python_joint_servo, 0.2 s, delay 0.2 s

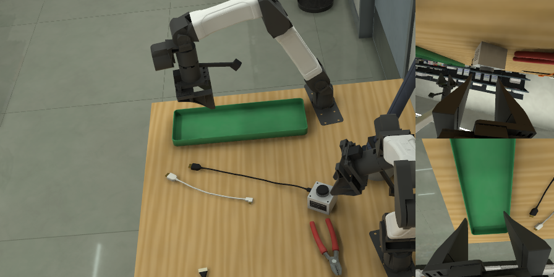R joints 1 26 74 81 90 3, 398 -294 115, -2 0 -100, 5 100 0, 75. L joints 101 -30 149 40 147 64, 144 94 75, 79 -36 -50, 42 91 2, 51. Camera 481 1106 1293, -3 -72 -69, -98 16 -13
right.servo_j([0.009, 0.452, 1.295, 1.416, 1.570, 0.058])
right.gripper.move(0.075)
left.servo_j([1.765, -0.525, 2.598, 0.693, 2.569, 1.109])
left.gripper.move(0.051)

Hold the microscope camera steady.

left.servo_j([1.615, -0.534, 2.715, 0.388, 2.516, 0.892])
